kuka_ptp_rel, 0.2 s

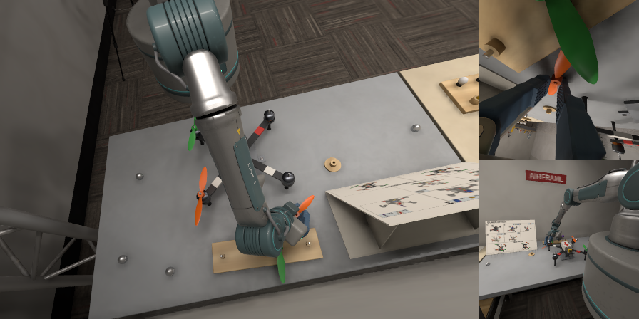R joints 9 85 51 -146 -66 43, 683 30 19, -17 54 -82, -95 -31 -1, 17. Torso joints 339. Base. Camera 790 -118 684, -45 10 -89, 45 89 -12

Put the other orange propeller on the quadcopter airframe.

GRIP(0.0)
